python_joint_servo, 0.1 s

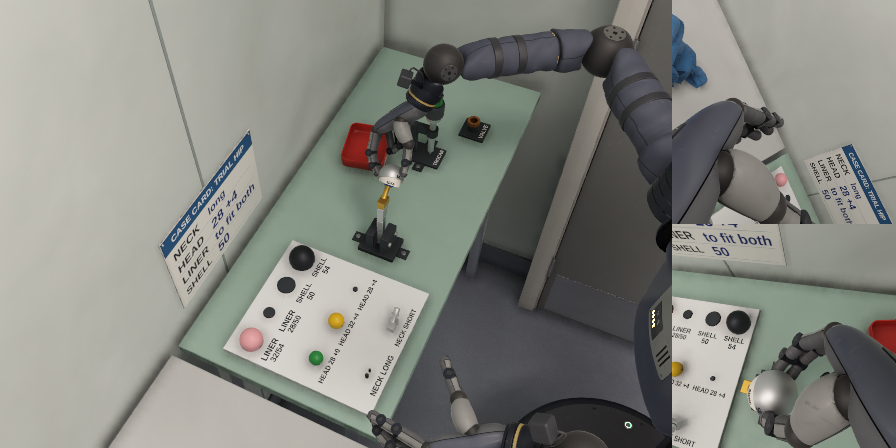R joints 102 75 -99 93 -74 60 -124, 557 -354 1010, -7 68 -73, 85 -34 -40, 39, tips 15 20 124, 24 73 125, 6 74 125, -9 41 57, -21 40 52. L joints 41 49 -16 144 -143 82 -42, 499 168 1168, 61 -78 -14, -74 -62 26, 96, tips 15 12 123, 21 -106 124, 4 -106 125, -13 -107 122, -28 -104 102. Torso joints 649. Camera 523 557 2058, 10 -59 -80, -99 -11 -3
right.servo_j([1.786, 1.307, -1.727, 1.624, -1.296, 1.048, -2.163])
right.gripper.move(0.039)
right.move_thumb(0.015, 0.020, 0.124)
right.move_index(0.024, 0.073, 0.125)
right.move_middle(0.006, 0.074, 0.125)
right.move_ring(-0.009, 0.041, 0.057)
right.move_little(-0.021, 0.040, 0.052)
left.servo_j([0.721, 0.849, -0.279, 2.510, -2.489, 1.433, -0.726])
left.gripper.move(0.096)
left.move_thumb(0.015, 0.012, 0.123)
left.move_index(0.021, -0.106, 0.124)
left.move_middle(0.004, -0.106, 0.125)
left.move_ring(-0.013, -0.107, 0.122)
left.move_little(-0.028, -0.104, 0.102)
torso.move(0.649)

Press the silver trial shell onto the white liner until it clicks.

right.servo_j([1.836, 1.309, -1.737, 1.709, -1.476, 1.092, -2.012])
right.gripper.move(0.024)
right.move_thumb(0.017, 0.044, 0.117)
right.move_index(0.023, 0.061, 0.122)
right.move_middle(0.005, 0.060, 0.121)
right.move_ring(-0.010, 0.042, 0.057)
right.move_little(-0.021, 0.041, 0.051)
